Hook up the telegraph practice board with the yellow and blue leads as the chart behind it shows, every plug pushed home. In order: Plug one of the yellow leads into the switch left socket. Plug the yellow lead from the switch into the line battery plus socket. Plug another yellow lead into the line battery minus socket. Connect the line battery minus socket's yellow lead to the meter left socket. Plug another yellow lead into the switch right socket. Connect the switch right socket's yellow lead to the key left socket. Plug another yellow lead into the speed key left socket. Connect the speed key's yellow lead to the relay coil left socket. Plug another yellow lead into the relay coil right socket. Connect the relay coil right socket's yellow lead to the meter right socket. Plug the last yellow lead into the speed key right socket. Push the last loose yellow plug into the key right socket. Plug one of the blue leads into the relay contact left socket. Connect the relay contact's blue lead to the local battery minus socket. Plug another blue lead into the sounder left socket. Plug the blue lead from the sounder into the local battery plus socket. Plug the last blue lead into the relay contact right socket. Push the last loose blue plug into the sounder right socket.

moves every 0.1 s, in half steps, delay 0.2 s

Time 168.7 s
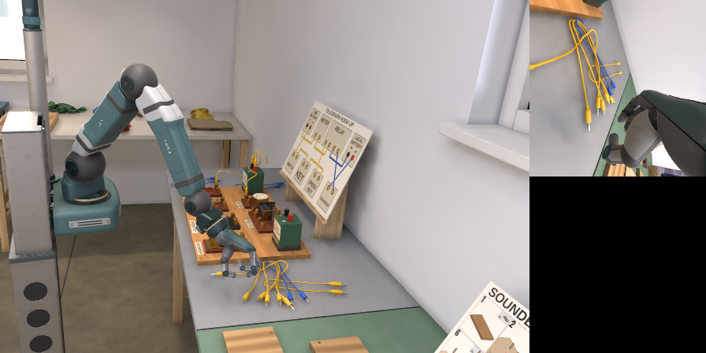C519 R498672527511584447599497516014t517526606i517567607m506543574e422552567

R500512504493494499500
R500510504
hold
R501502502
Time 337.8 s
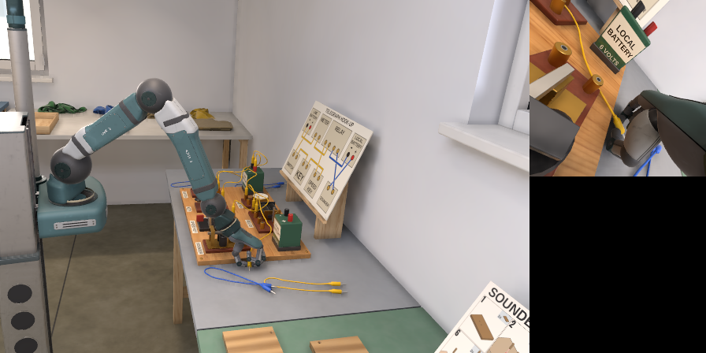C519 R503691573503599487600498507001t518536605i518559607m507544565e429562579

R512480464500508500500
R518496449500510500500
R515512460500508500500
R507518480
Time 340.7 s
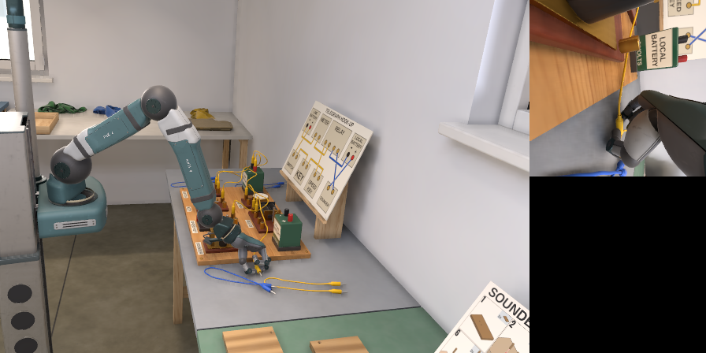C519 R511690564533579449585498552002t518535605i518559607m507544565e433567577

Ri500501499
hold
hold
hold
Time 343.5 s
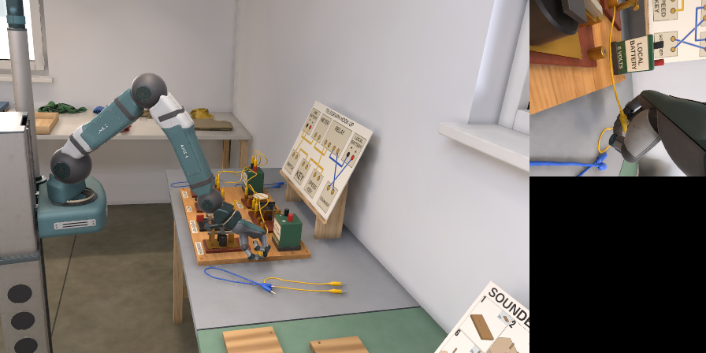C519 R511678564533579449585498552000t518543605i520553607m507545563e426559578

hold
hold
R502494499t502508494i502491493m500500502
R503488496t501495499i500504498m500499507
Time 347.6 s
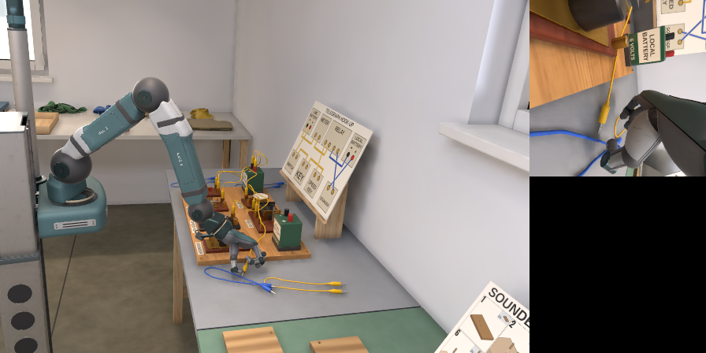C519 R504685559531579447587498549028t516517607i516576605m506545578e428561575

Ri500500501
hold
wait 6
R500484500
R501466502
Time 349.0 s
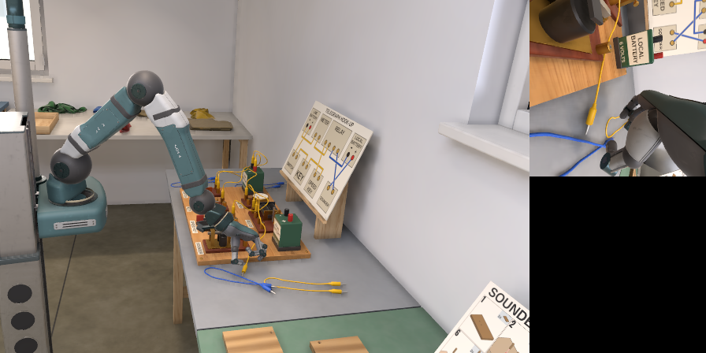C519 R505678560529581449588498548030t516516607i516578608m506544574e424557576

R509502513507504505500
R505502509
R501502506503500501500
hold
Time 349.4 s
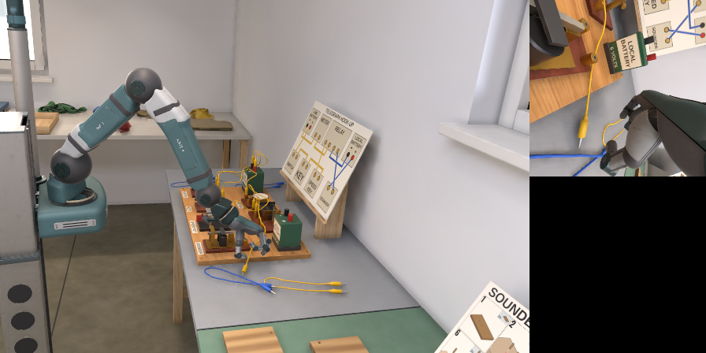C519 R507676564525585454589498545030t516516607i516578608m506544574e422556578

R501500502
hold
hold
R496496497504504500500t501503499i501494500
R493490495510510501500t501511499i501488500
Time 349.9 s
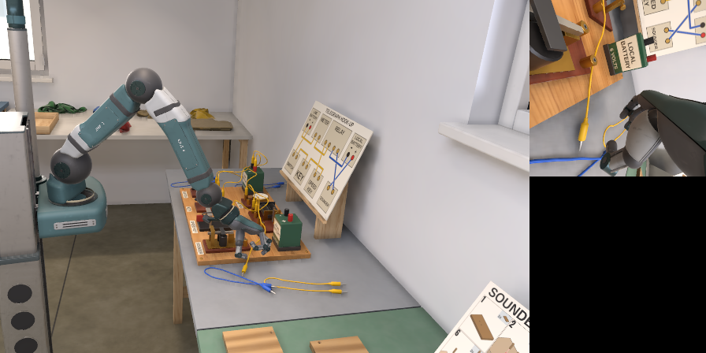C519 R507676564525586455589498545030t516516607i516578608m506544574e422556578

R490490494515518503500t501509500i500494500
R490492494521522505500t501506499i501495498m500500498
R492492493525528504500t500499500i500497500m500499500
R491494491528532505500t500501499i500497499
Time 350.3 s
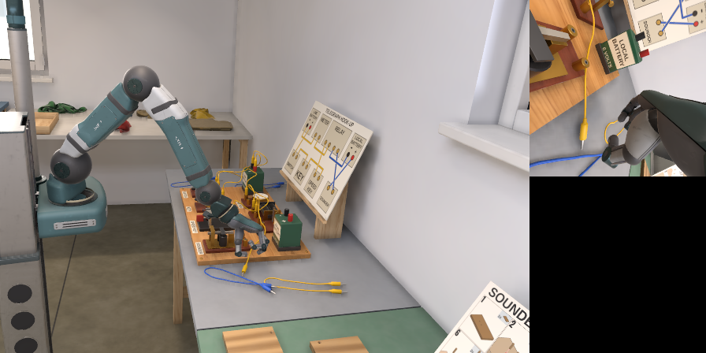C519 R505675564519590461593496536017t517525607i517569608m506544574e421554578

R490496490528532505500t500508497i502487496m500500498
R490498490526532506500t501503500i500499500m500501500
R489502492523528505500t501506499i501495499m500500499
R490504494520524503500t500498502i499505503m500500502
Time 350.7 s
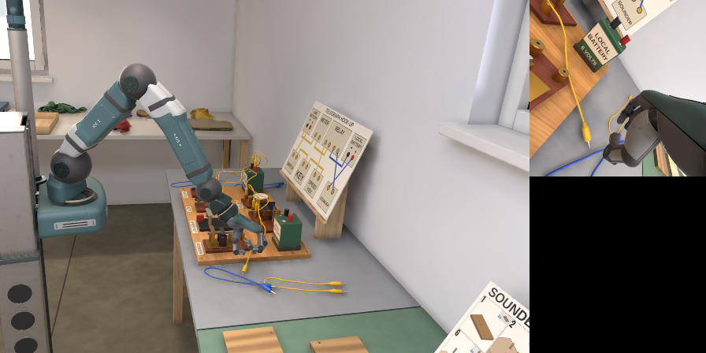C519 R502674563508597477599494512008t517529605i518560605m506543573e419553576

R493504495515518503500t500498501i499504502
R495502496510512501500
R495504496505506502500
R494504497503504501500
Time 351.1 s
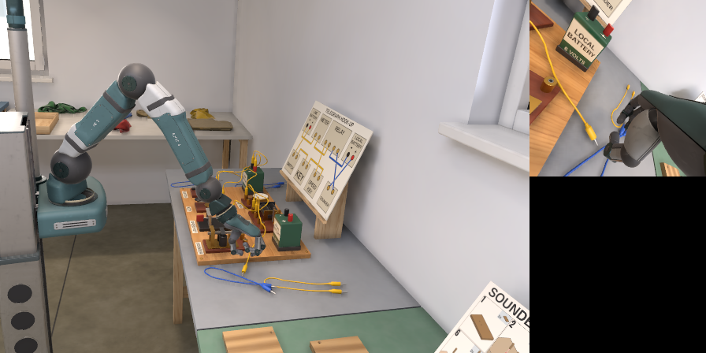C519 R500675562502599490600497494010t517529606i518565608m506543574e418553575

hold
hold
R500502500
hold
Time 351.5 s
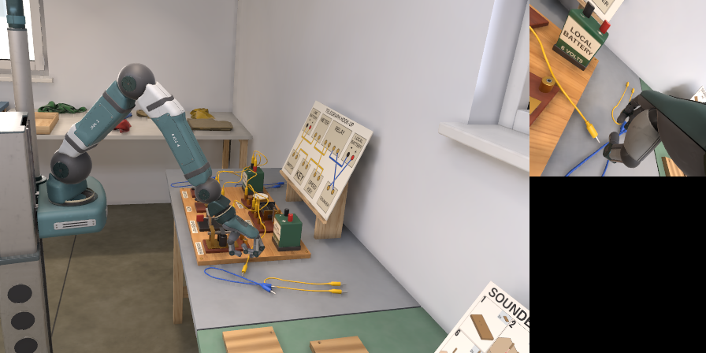C519 R499676562502600491600497491011t517528606i517566608m506543574e418553575

hold
hold
R499516510500498500500
R500534521500496500500
R501550522500494500500
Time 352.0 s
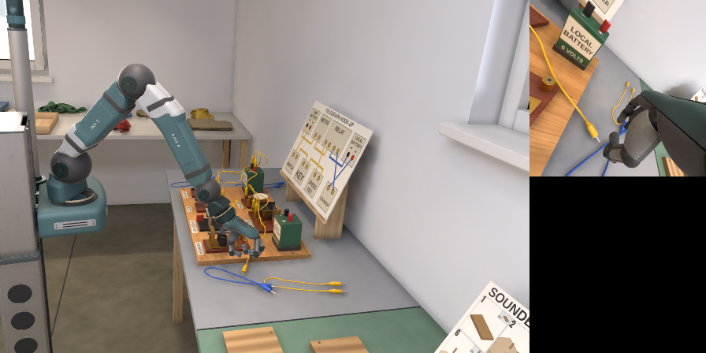C519 R499676562502600491600497491011t517528606i517566608m506543574e418553575

R502554520
R502542512500498500500
R500526504
R498516501
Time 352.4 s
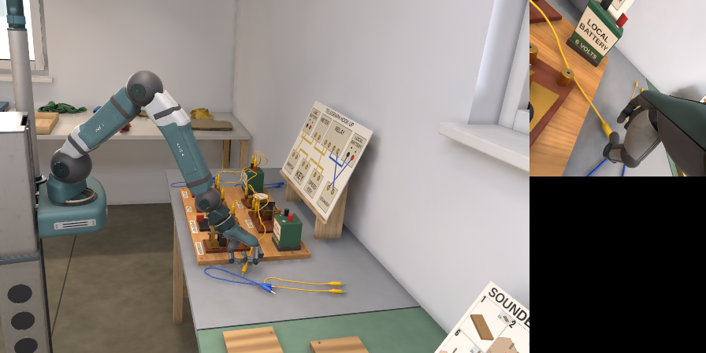C519 R499685566502600491600497495011t517528606i517566608m506543574e424558575

R500510500
hold
hold
hold
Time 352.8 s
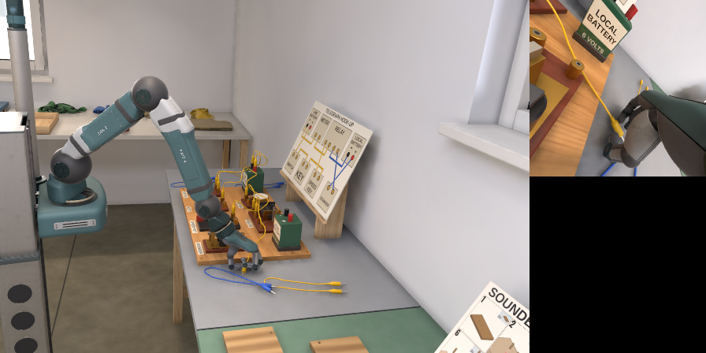C519 R499690566502600491600497495011t517528606i517566608m506543574e427561575

R500500500t500505500i501495500
hold
R500502500i500495500
Ri500498500
hold
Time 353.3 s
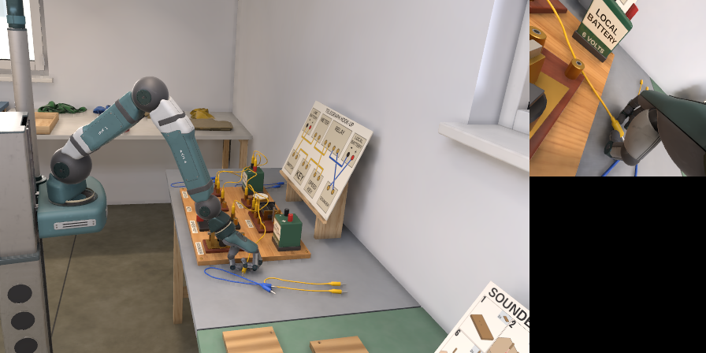C519 R500690566502600491600497495005t518532606i518561608m506543574e427561575

Rt500502498i501495497m500500499
Rt501508495i502489494m500500497
Rt502511494i503487493
Rt501508496i501491496m500500497
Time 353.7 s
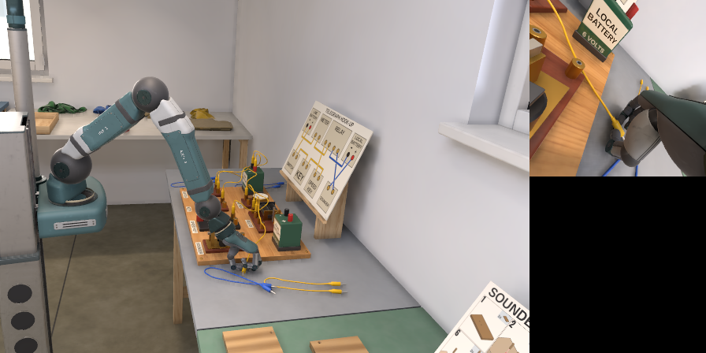C519 R500690566502600491600497495002t517534605i518558607m506543574e427561575

Rt501506498i500493498m500500497
Rt501503499i498496499m500500497
Rt501502499i500497499m500500497
R500500500496492500500t500501499i500498499m500500497
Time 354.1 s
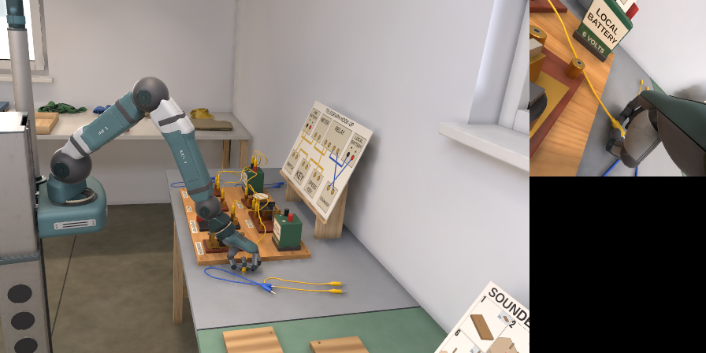C519 R500690566502600491600497495000t518535605i519557607m506543570e427561575

R501500502484480500500t500500499i500498499m500500497
R501498502478472498500t500499500i500499499m500501498
R498498501477472499500m500501501
R498500501476472497500i500499500m500500503
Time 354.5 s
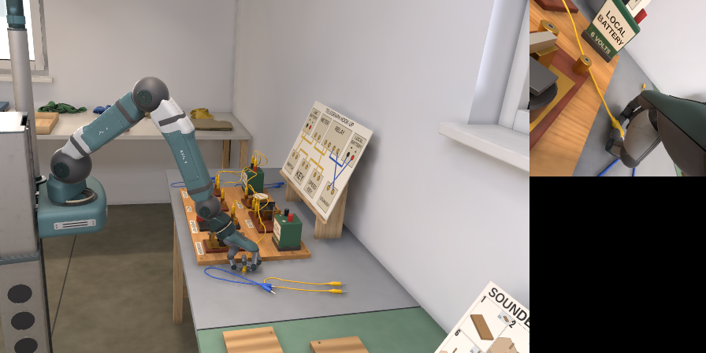C519 R500690566504599484600497505002t518534605i518558608m506544566e428561576

R501500502475472496500
R501500502477472495500i500499500m500500503
R499500503476474493500t499499500m500500503
R498500501480480493500
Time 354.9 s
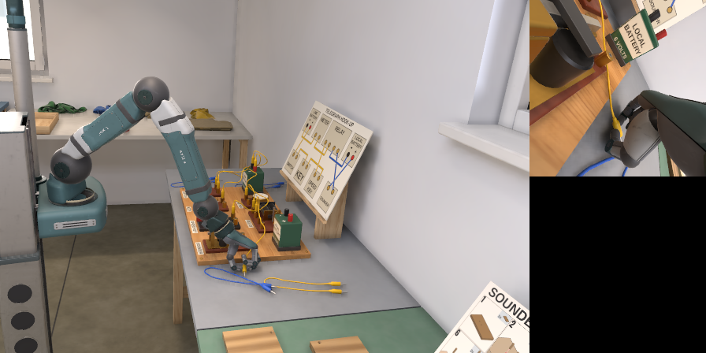C519 R500690566512594468596497527003t518533606i518558608m506544568e428561577

R500500500489490497500m500500502
hold
hold
Rm500500501
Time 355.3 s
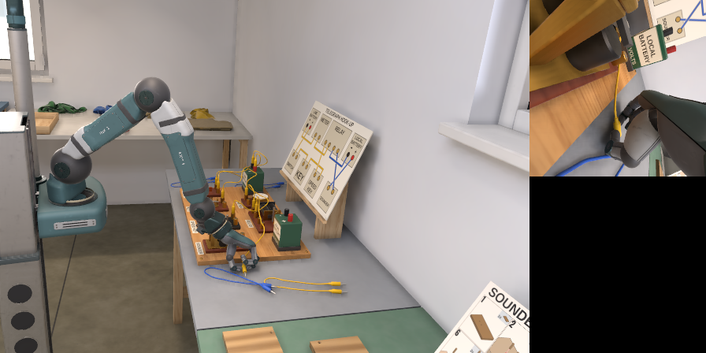C519 R500690565519589459592498539004t517532606i518558608m506544571e428562577

Ri500499500
R499498503500500500500i500500501m500500499
R497498504t500498500i500502500m500500499
hold
hold
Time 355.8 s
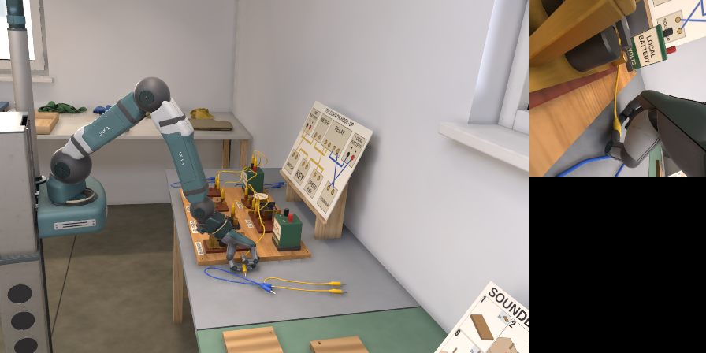C519 R500689566519589459592498539004t517532606i518559609m506543571e428561577

hold
Rt500502500
Rt500505501i500494500m500500503
Rt500505500
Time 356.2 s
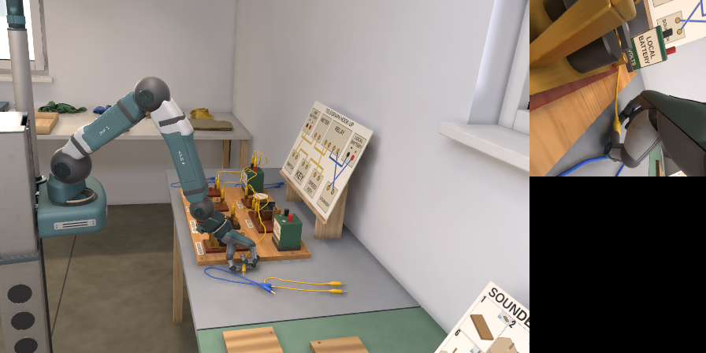C519 R500689566519589459592498539007t517530606i518560608m506543571e428561577

Rt500501499i500499498
Rt501507496i501495495m500500499
Rt502512493i503490493m500500497
Rt502514492i503488493
